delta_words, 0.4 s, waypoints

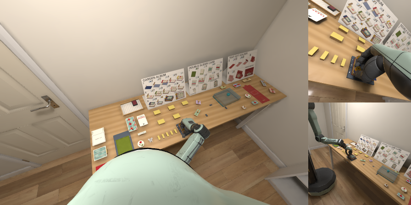R 241 871 409, -1 100 2, -15 -2 99, 13, tips 19 40 148, 31 71 150, 7 71 149, -13 51 68. Base. Head -10 52. Camera 928, 0 79 62, 100 0 0

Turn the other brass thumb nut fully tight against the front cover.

R right 1 down 1 away 1 tipaway 0 open 6t500497500i500504500m500504500r500499500 B500500500 E500500
